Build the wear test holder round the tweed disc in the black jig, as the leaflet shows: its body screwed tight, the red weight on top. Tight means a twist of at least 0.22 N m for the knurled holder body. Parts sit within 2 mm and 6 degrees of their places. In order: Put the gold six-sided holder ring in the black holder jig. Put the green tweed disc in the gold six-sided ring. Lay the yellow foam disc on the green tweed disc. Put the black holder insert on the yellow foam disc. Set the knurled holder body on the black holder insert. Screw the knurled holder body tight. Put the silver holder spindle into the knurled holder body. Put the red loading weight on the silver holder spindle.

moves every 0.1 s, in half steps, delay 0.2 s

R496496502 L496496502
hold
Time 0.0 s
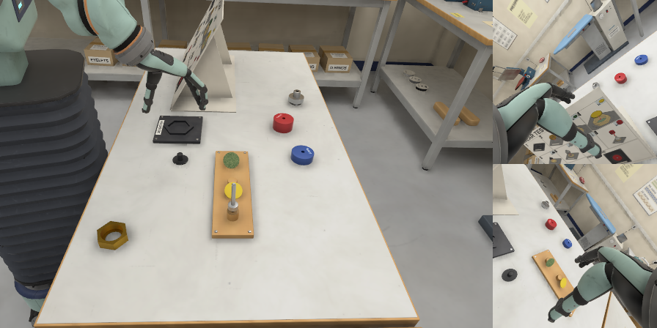C540 R470579387500600500596500530081t513490603i518589604m503590605e399483360 L466546474500600500405500470080t513510603i518411604m503410605e412505536

Ri501500500
Rm501500500
Ri502500500m502500500
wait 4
R496498500i500499500
R488498488t500506501i500492501m500494500
R479498472t500511501m500488500
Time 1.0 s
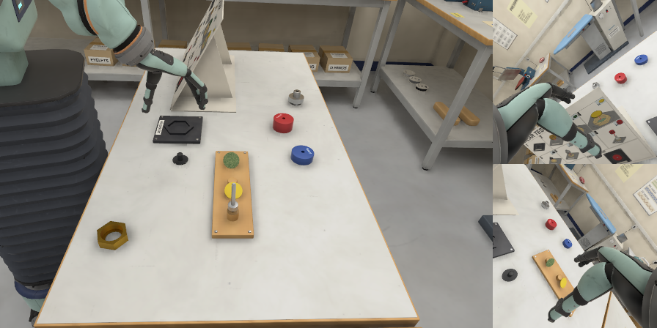C540 R470579387500600500596500530081t513490603i520589604m505590605e399483360 L466546474500600500404500470080t513510603i518411604m503410605e412505536

R466500456500498500500t500508501i500493501 L496498502
R456504443t500505500i500495500m500495500
R448512431497498499500t500503500i500498500e474498490
R444524422498496501500t500511501i500495501m500496500e473510473
R442538421500496500500t500502500i500499500m500499500e478522464
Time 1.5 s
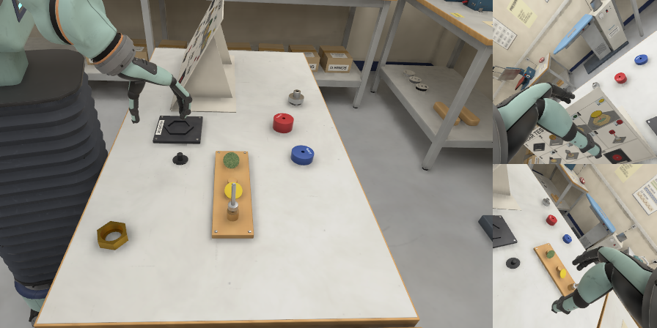C540 R462580375500600500595500531067t513499605i520579606m505579605e393480362 L466547474500600500404500470080t513510603i518411604m503410605e412505536

R444552426500496500500t500508500i500496500m500495500e485534456
R453564437t500496499i500501499m500501500e490548448
R458576448498498501500e496560441
R466586462496496502500e509568444
R475588472
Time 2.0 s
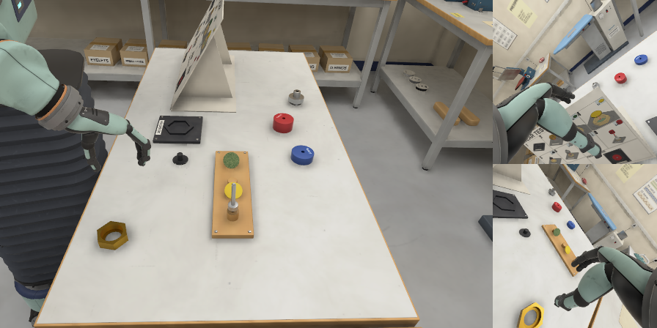C540 R449592357501600501594499534057t513506605i520575606m505576605e389487352 L466547474500600500404500470080t513510603i518411604m503410605e412505536

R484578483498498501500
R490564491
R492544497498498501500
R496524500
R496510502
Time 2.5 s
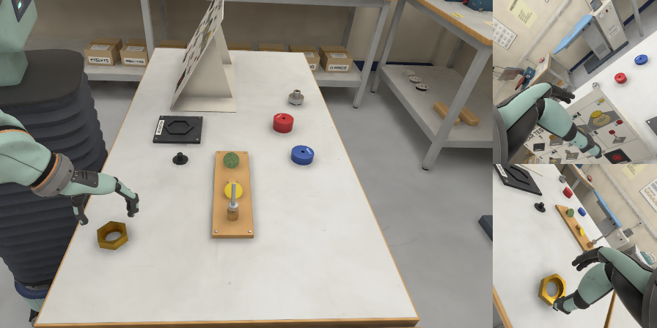C540 R443616349500600500593500536064t513501604i520578605m505578605e394506339 L466547474500600500404500470080t513510603i518411604m503410605e412505536

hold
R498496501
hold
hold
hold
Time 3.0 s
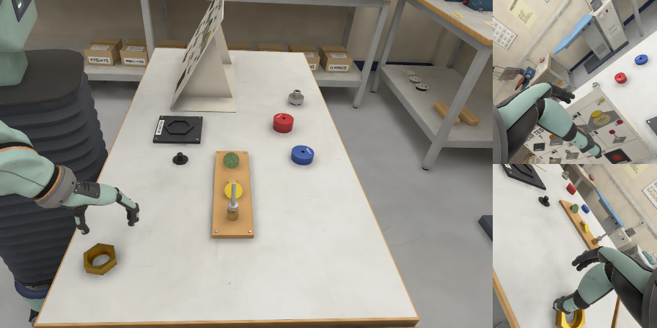C540 R443619349500600500593500537064t513501604i520578605m505578605e394508339 L466547474500600500405500470080t513510603i518411604m503410605e412505536

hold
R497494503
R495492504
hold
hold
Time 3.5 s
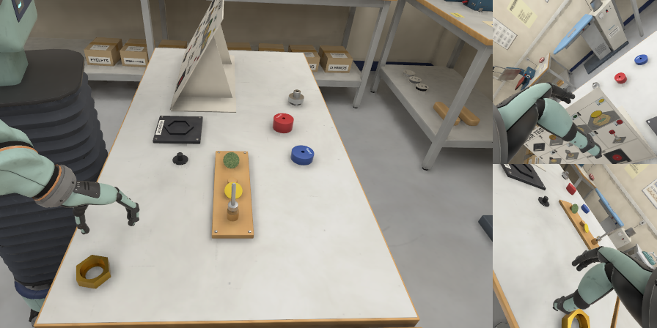C540 R443618349500600500593500537064t513501604i520578605m505578605e394507339 L466547474500600500404500470080t513510603i518411604m503410605e412505536

R495490489
R495482474
R494484455
R490490441
R490498437502500499500
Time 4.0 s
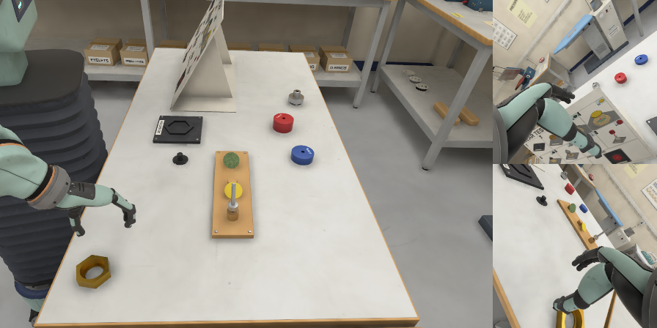C540 R442616344500600500593500537064t513501604i520578605m505578605e394505340 L466547474500600500405500470080t513510603i518411604m503410605e412505536

R492506442
R494512461
R496510480
R497504493
hold
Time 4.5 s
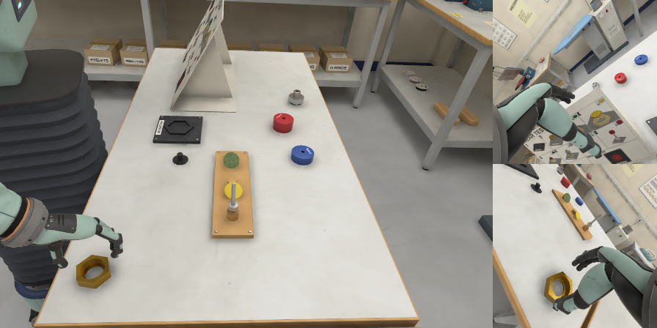C540 R441618331500600501593499537064t513501604i520578605m505578605e396509339 L466547474500600500404500470080t513510603i518411604m503410605e412505536

hold
hold
R496506502t500501500i500499500m500499500
R498516501
R498522501
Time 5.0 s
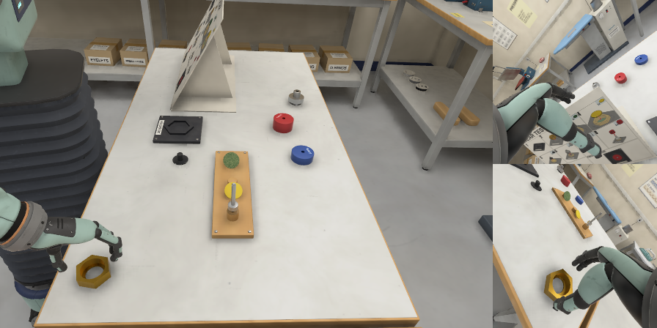C540 R441619330500600500593500537064t513501604i520578605m505578605e396509339 L466547474500600500405500470080t513510603i518411604m503410605e412505536

R498522501i500499500m500499500
R496516502498500501500
R496508502
hold
hold
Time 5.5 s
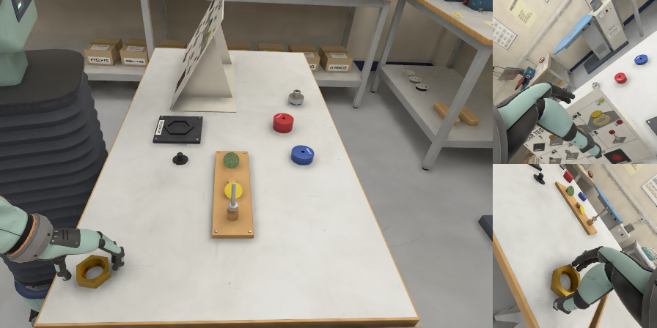C540 R441625330500600500593500537062t513502604i520576605m505576605e398514337 L466547474500600500404500470080t513510603i518411604m503410605e412505536

R498498501
Rt500507500i500493500m500494500
Rt500512500i500488500m500489500
Rt500505501i500497501m500498500
Rt500509500i500497500m500497499
Rt501513499i500495500m500496499
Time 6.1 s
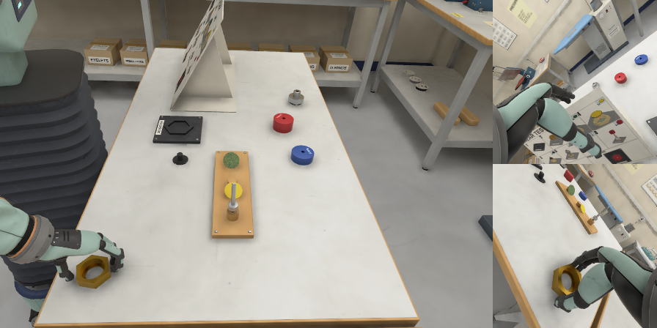C540 R441625330500600500593500537048t513509604i520569605m505570605e398515337 L466547474500600500405500470080t513510603i518411604m503410605e412505536

Rt501516498i500492499m500493499
Rt501516498i499491499m500492499
Rt501516498i499490499m500491499
hold
Rt501517497
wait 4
Re492504497
hold
hold
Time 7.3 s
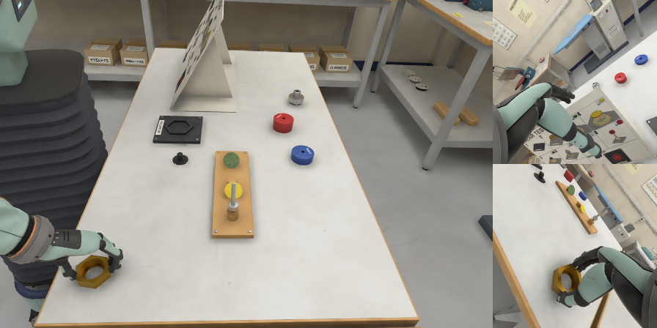C540 R441625330500600500593500537045t513511605i520569605m505569605e398515337 L466547474500600500405500470080t513510603i518411604m503410605e412505536

Re492504497
R496494502
R499484503
R497472503e478488499
R510462522
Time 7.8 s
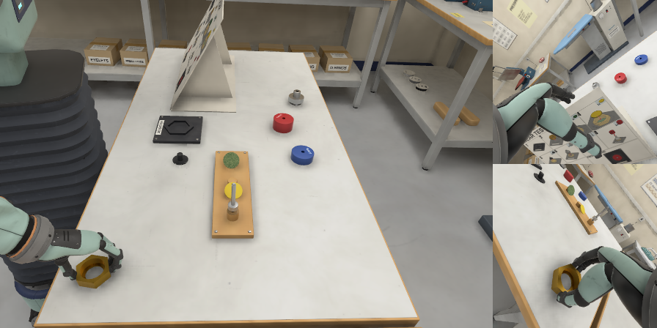C540 R441625330500600500593500537045t513511605i520569605m505569605e395514336 L466547474500600500405500470080t513510603i518411604m503410605e412505536

R524456546500498500500
R536458569500496500500
R545466589502494499500
R547474598502494499500
R543480599500494500500
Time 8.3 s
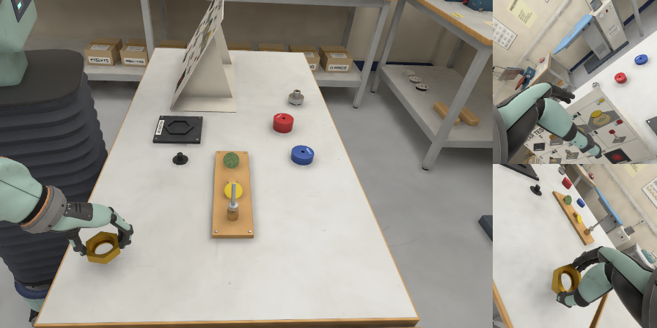C540 R448616342500600500592501539045t513511605i520569605m505569605e390510337 L466547474500600500405500470080t513510603i518411604m503410605e412505536

R538482603501494497500
R533486606501494497500
R529488607
R523490610500496500500
R519492609500494500500
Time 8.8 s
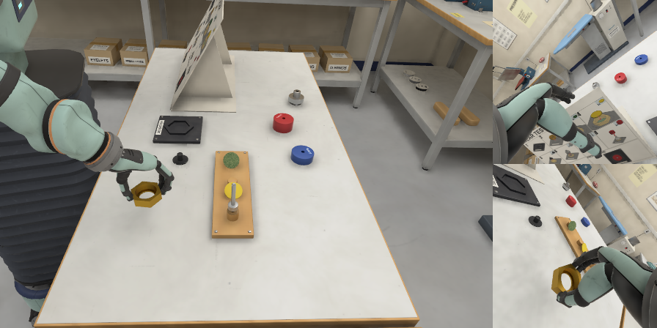C540 R459612370500600500590500543045t513511605i520569605m505569605e396514337 L466547474500600500405500470080t513510603i518411604m503410605e412505536

R515496609502494499500
R509498612502494499500
R505498611502494499500
R498502612500494500500
R494504612499494498500e580536544
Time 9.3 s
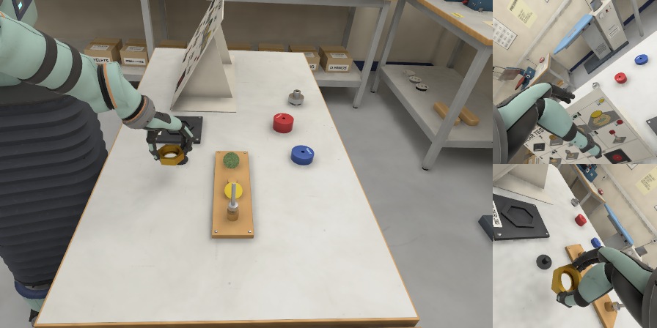C540 R464612400500600500588500548045t513511605i520569605m506569605e414522342 L466547474500600500405500470080t513510603i518411604m503410605e412505536

R489508610501494497500e580536555
R487512606502494499500
R484514594
R482516575500496500500
R485516552
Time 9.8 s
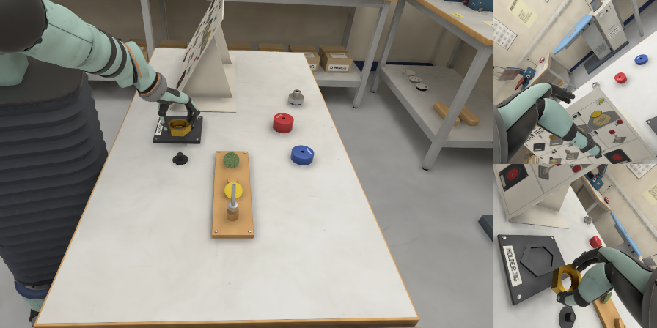C540 R463615429500600500585500552045t513511605i520569605m506569605e435533356 L466547474500600500405500470080t513510603i518411604m503410605e412505536

R490512533
R494506516
hold
hold
hold
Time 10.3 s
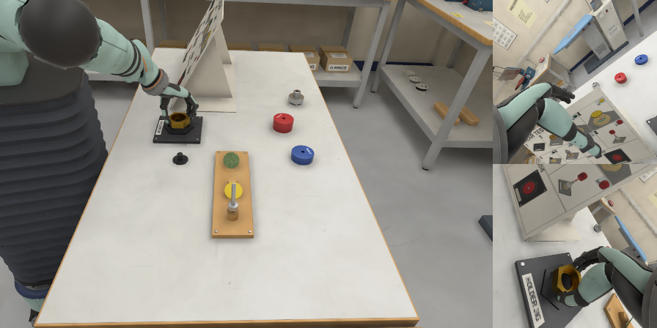C540 R460619440500600500585500553045t513511605i520569605m506569605e440539362 L466547474500600500405500470080t513510603i518411604m503410605e412505536

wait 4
R497498499
R497502499500502500500
R496506500
R496504502
R496502502
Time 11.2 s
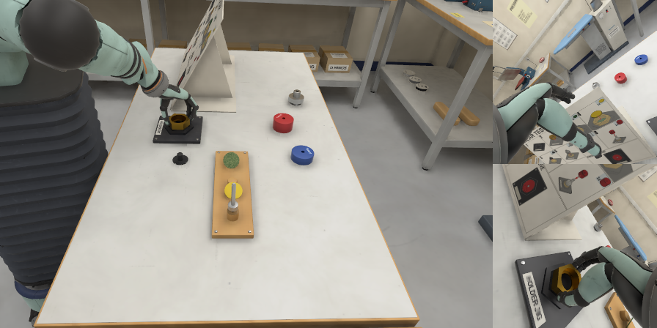C540 R460621439500600500585500553045t513511605i520569605m506569605e440539362 L466547474500600500405500470080t513510603i518411604m503410605e412505536

R496502502
R498502501
R498504501
R498504501
hold
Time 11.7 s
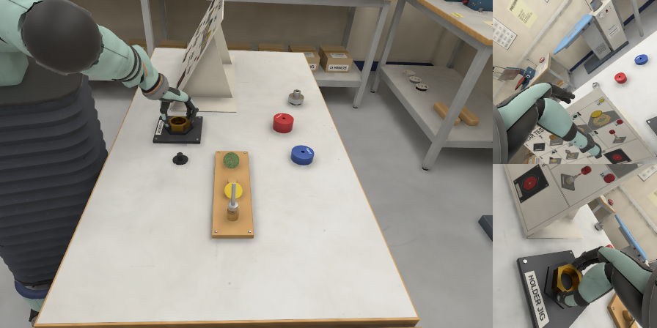C540 R460622439500600500585500553045t513511605i520569605m506569605e440541362 L466547474500600500405500470080t513510603i518411604m503410605e412505536

hold
Rt500510499i500495500m500495499
Rt500502500i500499500m500499500
Rt500499500i500501500m500501500
Rt500499500i500502500m500502500
Rt500498500i500502500m500502500
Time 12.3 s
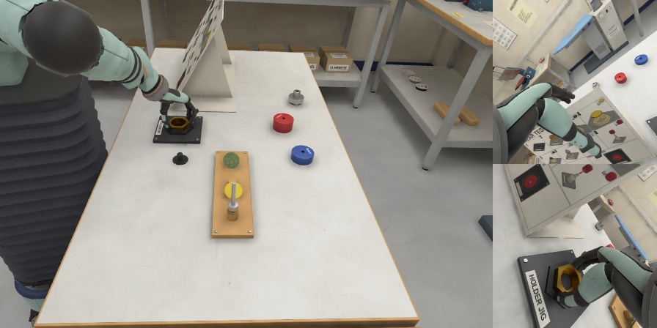C540 R460623439500600500585500553046t513510605i520569605m506569605e440541362 L466547474500600500404500470080t513510603i518411604m503410605e412505536

Rt500498500i500503500m500503500
R496498502t500496500i500505500m500505500
Rt500497500i500504500m500505500
Ri500502500m500505500
R498498501i500499500
hold
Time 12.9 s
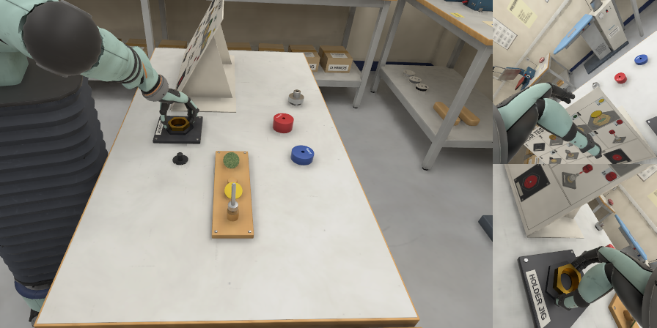C540 R460623439500600500585500553055t513506605i520574605m506573605e440541362 L466547474500600500404500470080t513510603i518411604m503410605e412505536

Rt500499500m500499501
Rm500498500
Rm499500500
Rt500505500i500498500m500498500
R498496501t500509500i500496500m500497500
R498488501t500509500m500496500
R496480502t500504500m500497500
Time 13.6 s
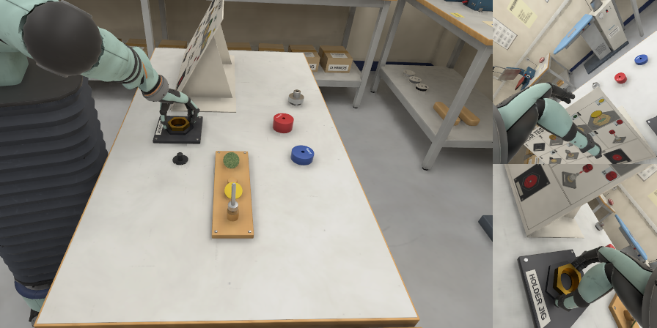C540 R460623439500600500585500553053t513508605i520573605m505575605e440541362 L466547474500600500405500470080t513510603i518411604m503410605e412505536

R496472502t500494500i500503500m500501500
R502464495504502500500t500498500i500501500m500497500e493470488
R515458480513508501500t500503500i500498500
R524460466522514501500t500499500i500499500m500499500
R532468453529518501500t500501500i500499500m500499500
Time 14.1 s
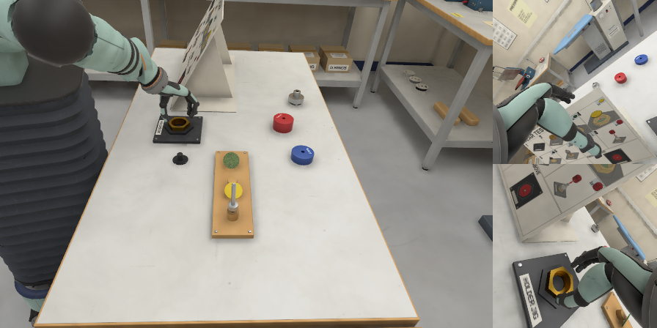C540 R462615437500600505586498550050t513509605i520572605m505571605e437535359 L466547474500600500404500470080t513510603i518411604m503410605e412505536

R536476447531518502500i500499500m500499500
R538484447532518504500i500498500
R538490447531520502500
R538492447531520502500
R540494446531518502500
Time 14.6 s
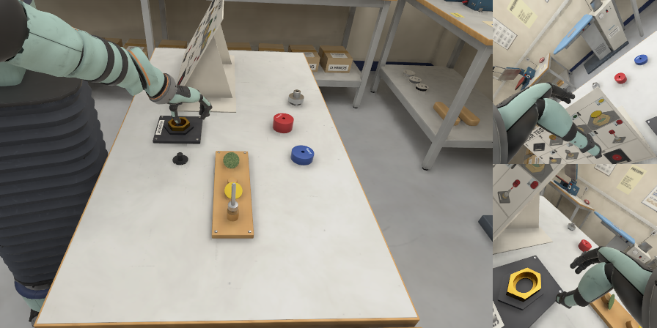C540 R472610424501594533594488532047t513510605i520569605m505569605e423531346 L466547474500600500404500470080t513510603i518411604m503410605e412505536

R540498446531518502500
R538502447531518502500
R536504447531520502500
R536508447531520502500
R536512447530520500500
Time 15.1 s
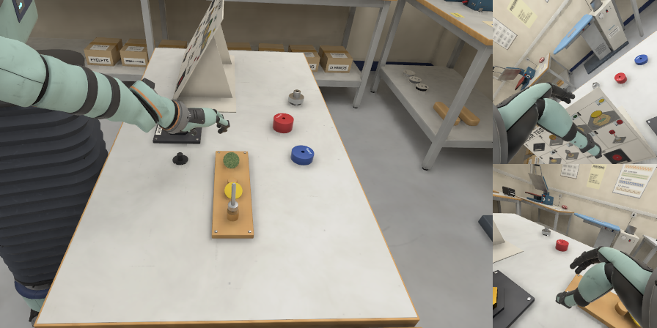C540 R484610410506581559598484511047t513510605i520569605m505569605e413539339 L466547474500600500404500470080t513510603i518411604m503410605e412505536

R536518447530520500500
R534524453529520501500
R525526463524516500500
R515524478514510498500
R507516491
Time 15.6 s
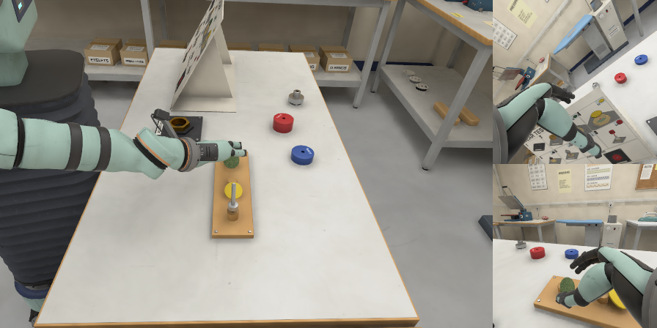C540 R493614397515564575599486492047t513510605i520569605m505569605e404557337 L466547474500600500404500470080t513510603i518411604m503410605e412505536

R502506499500502500500
hold
hold
hold
hold
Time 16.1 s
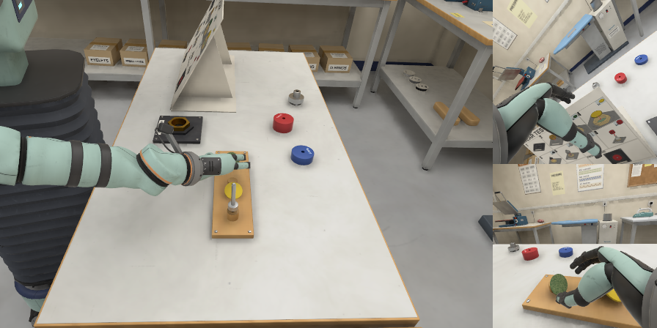C540 R495618395518561577598486488047t513510605i520569605m505569605e402565339 L466547474500600500404500470080t513510603i518411604m503410605e412505536

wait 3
R500500509
R501506517t500505500i500497500m500497500
R501510523t500501500i500499500m500498500
R501512523t500504500i500497500m500497500
R502510519t500499500i500501500m501500500
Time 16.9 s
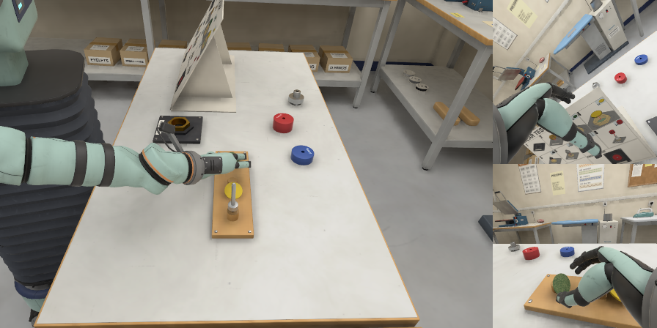C540 R495620398518561577598486488043t513512605i520567606m505568605e404566340 L466547474500600500405500470080t513510603i518411604m503410605e412505536

R499506513i500501500m500501500
Ri500501500m500501500
hold
hold
Rt500505500i500495500m500495500
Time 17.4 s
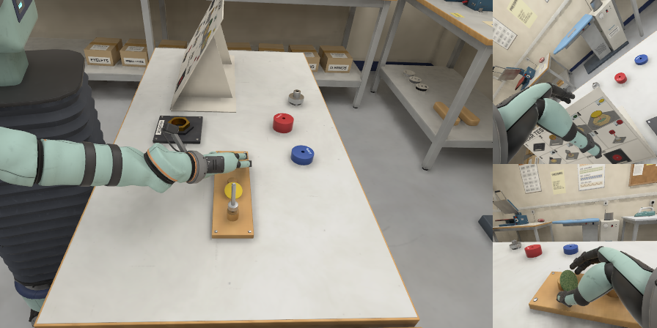C540 R496622401518561577598486488044t513511605i520568606m506568605e405568342 L466547474500600500405500470080t513510603i518411604m503410605e412505536

hold
Ri500495500m500495500
Ri500498500m500499500
Ri500498500m500499500
Rt500502500
Rm500498500
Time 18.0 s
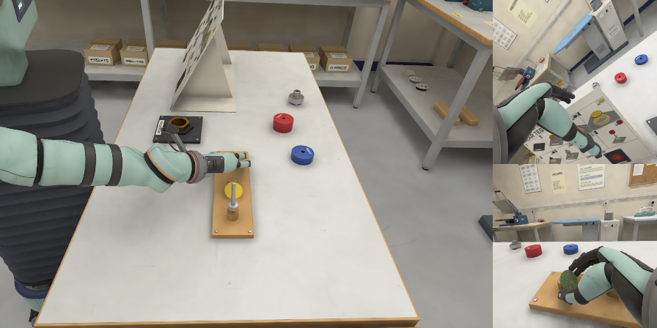C540 R496622401518561577598486488035t513515605i520563606m505563605e405568342 L466547474500600500405500470080t513510603i518411604m503410605e412505536

Rt500503500
Rt500503499
hold
hold
R498484501i500498500
R495468504497498499500
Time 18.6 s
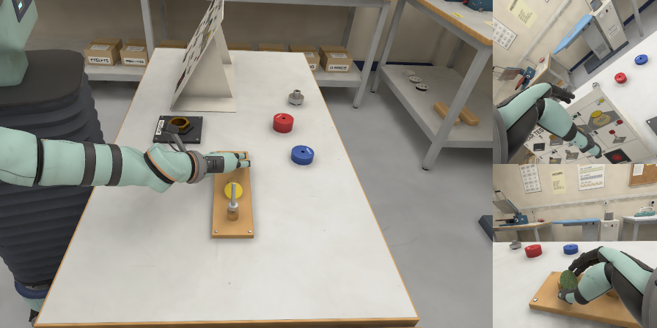C540 R496622401518561577598486488034t513516605i520562606m505563606e405568342 L466547474500600500405500470080t513510603i518411604m503410605e412505536

R486458517488494498500
R474456531480488498500
R465462539473484499500
R461472545471482497500
R457478547469480498500
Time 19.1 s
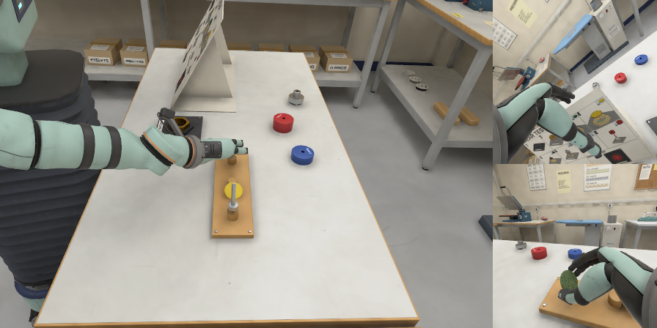C540 R493615404515567573599484494034t513516604i520562606m505563606e408557339 L466547474500600500405500470080t513510603i518411604m503410605e412505536

R457482547469482498500
R456486545469482498500
R455490548468482501500
R455494548468482501500
R453496548469480498500e539476529
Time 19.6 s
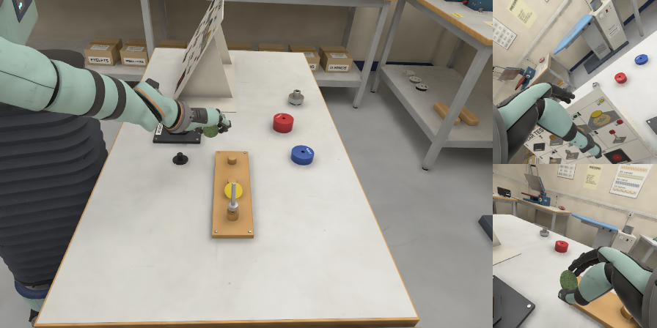C540 R481610418506586550597484517034t513516604i521562606m505563606e420534343 L466547474500600500405500470080t513510603i518411604m503410605e412505536

R454498550469480498500
R456502550469482498500
R456506550467482499500
R456510550467482499500
R459516546470482500500
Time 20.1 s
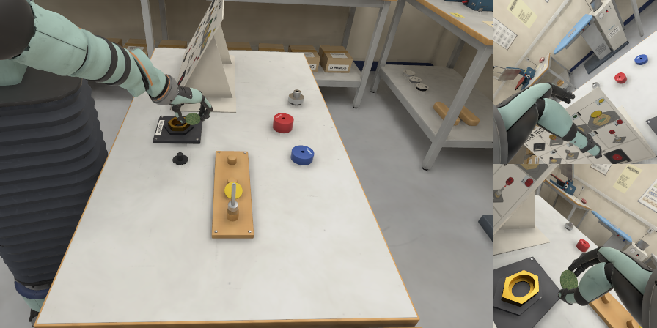C540 R469611430501597523592490537034t513516604i521562606m505563606e431531352 L466547474500600500405500470080t513510603i518411604m503410605e412505536

R464520542473484499500
R473520529484490498500
R485516515e518512527
R492508508498500501500e510504513
Re504502505
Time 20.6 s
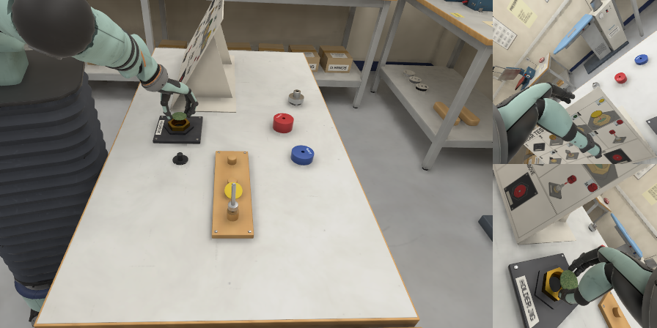C540 R460617439500600501587499550034t513516604i521562606m505563606e441535363 L466547474500600500405500470080t513510603i518411604m503410605e412505536

hold
hold
hold
R499500503
R499504503
R497506503
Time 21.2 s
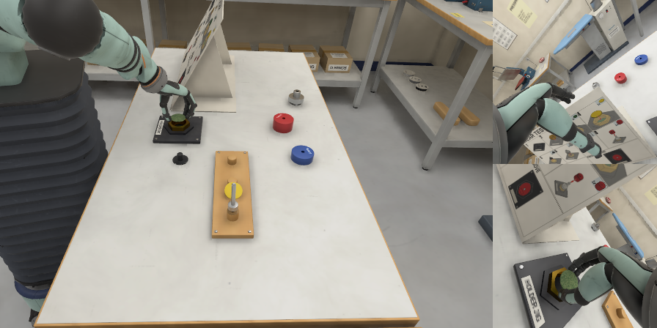C540 R460618440500600500587500550034t513516604i521562606m505563606e441536364 L466547474500600500404500470080t513510603i518411604m503410605e412505536

R497504503
R498502501
hold
hold
hold
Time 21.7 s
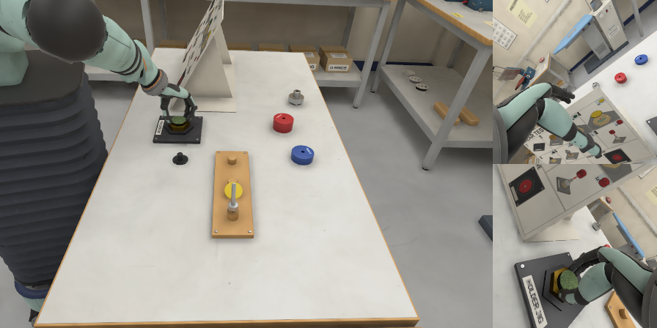C540 R460620440500600500587500550034t513516604i521562606m505563606e441537364 L466547474500600500404500470080t513510603i518411604m503410605e412505536

Rt500501500i500499500
Rt500499500i500499500m500499500
Ri500501500m500501500
Rt500498500i500502500m500502500
Rt500498500i500503500m500503500
Rt500497500i500504500m500504500
Ri500505500m500504500
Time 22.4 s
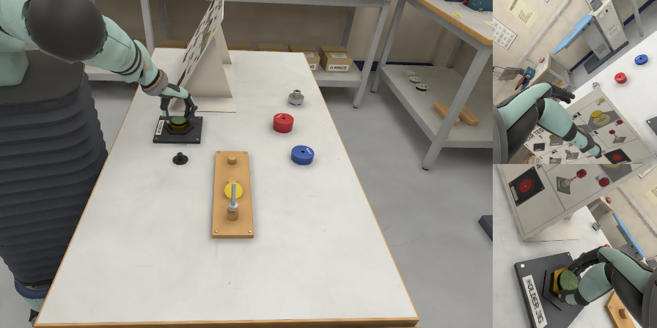C540 R460620440500600500587500550037t513514604i521564606m506564606e441537364 L466547474500600500405500470080t513510603i518411604m503410605e412505536

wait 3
Ri499500500
hold
hold
R496486502
R496476502i500499499
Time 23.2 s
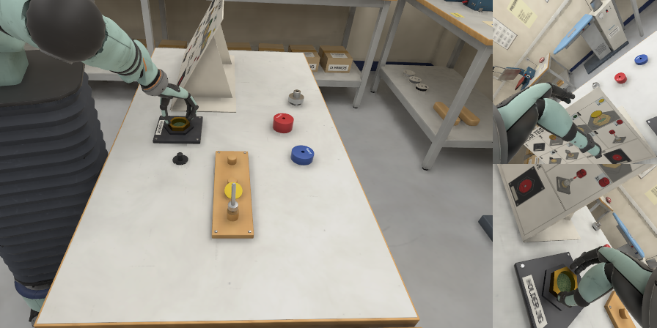C540 R460620440500600500587500550044t513511604i520568606m506568606e441537364 L466547474500600500405500470080t513510603i518411604m503410605e412505536

R498482501
R498492501
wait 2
Rt500499500i500501501m500499499
Rt500494501i499507502m499491496
R496496502t500487501i496513501m499477484
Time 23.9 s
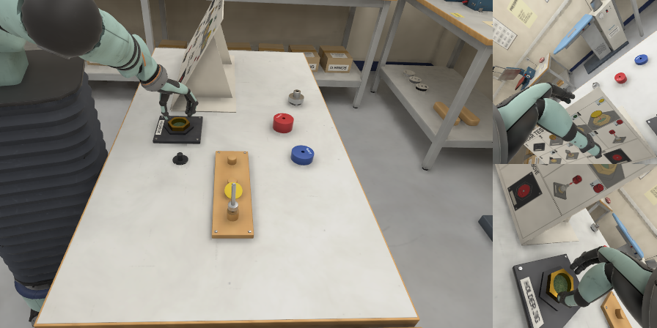C540 R460617440500600500587500550044t513511604i520568605m506568605e441535364 L466547474500600500405500470080t513510603i518411604m503410605e412505536

Rt500482499i495518498m499472468
Rt500484498i495515497m500479464
Rt500489498i498509498m500490474
Ri498504499m501497487
Rm501499495
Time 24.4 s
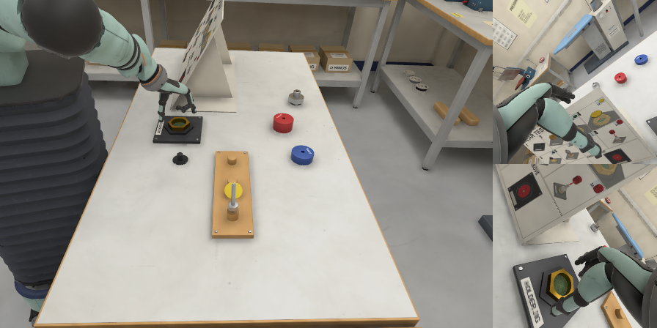C540 R460617440500600500587500550059t513491604i514588604m505538568e441535364 L466547474500600500404500470080t513510603i518411604m503410605e412505536

hold
R501490497t500505501i499495501
R506480489502502499500t500511501i499489501m500500499
R514472472503504501500t500513501i499489501
R524468455505508502500t500513500i500488500
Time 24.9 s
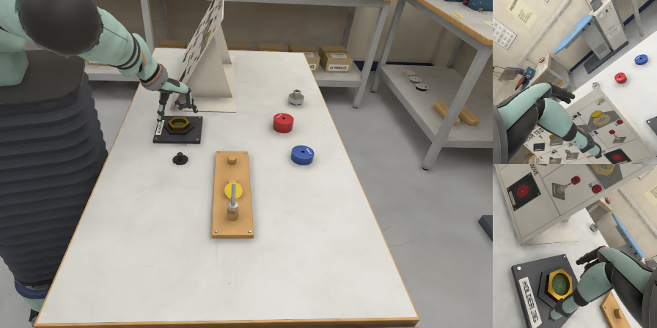C540 R461615439500600501587500550054t513494604i513584605m505537563e440534362 L466547474500600500404500470080t513510603i518411604m503410605e412505536

R536470437507512501500i500497500
R545476424507512501500t500502500i500496500m500500499
R549482416508514503500t500503500i500497500m499500500
R551486412508516503500t500503500i500497500m499500500e459472470
R551490412508514503500m500500499
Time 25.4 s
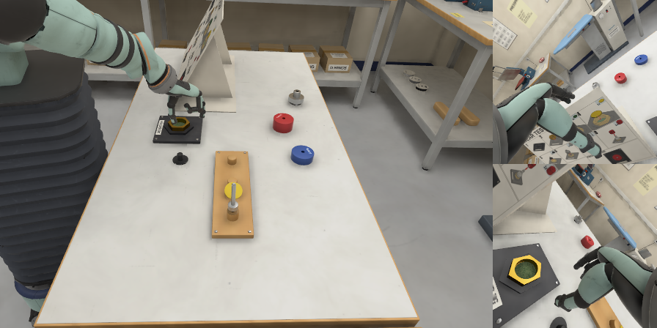C540 R470609423499600506591499542037t513505604i513574605m505537562e430527352 L466547474500600500404500470080t513510603i518411604m503410605e412505536

R551494412508514503500t500501500i500497500m501500500
R551500412510514502500t500501500
R551502412510514502500t500501500
R548506418508514503500i500498500
R542508425505514502500i500499500
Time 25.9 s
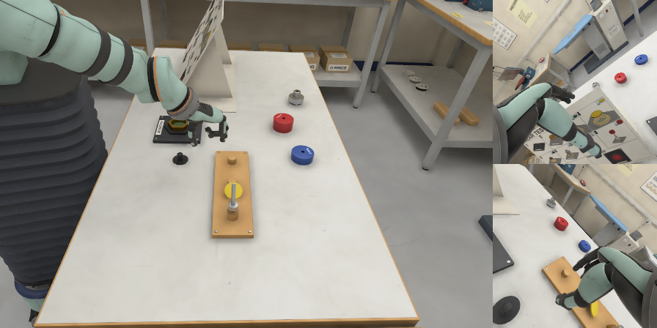C540 R485609399496599516596499529032t513508604i513570605m506537562e421521346 L466547474500600500404500470080t513510603i518411604m503410605e412504536

R541512432505512502500
R536516441504510500500
R527518451504508498500
R514520468
R506516484500502500500
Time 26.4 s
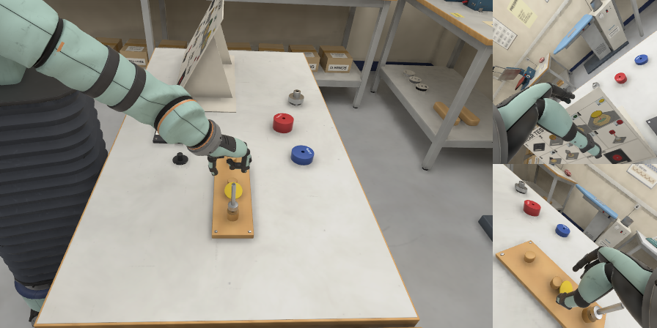C540 R497613379496597523599500517031t513509604i513569605m506537562e422525346 L466547474500600500405500470080t513510603i518411604m503410605e412504536

R500506496
R498498501
hold
hold
R495506504t500501500i500499500
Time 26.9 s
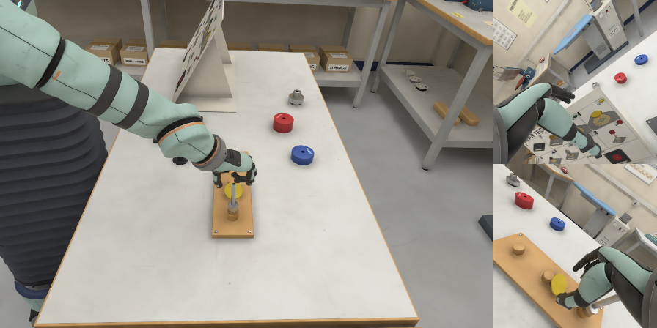C540 R499616376497597523599500516031t513509604i513569605m506537562e422528346 L466547474500600500404500470080t513510603i518411604m503410605e412504536

R497516508t500502500i500498500
R498520510i500499500
R496522511t500502500i500498500
R495518509t500501500i500500501
R496510506i500501500
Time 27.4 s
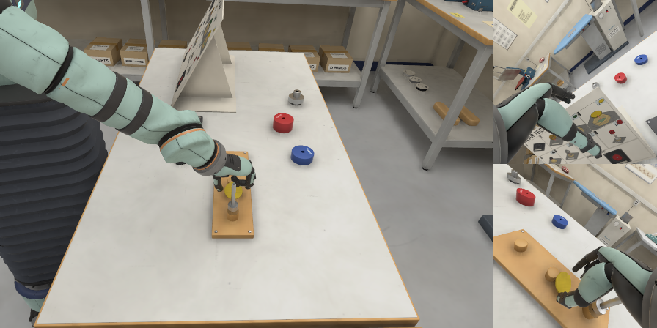C540 R499621378496597523599500516029t513511604i513567605m506537562e424530347 L466547474500600500404500470080t513510603i518411604m503410605e412504536

R497502503i500501500
hold
hold
Rt500505500i500495500
hold
Ri500495500
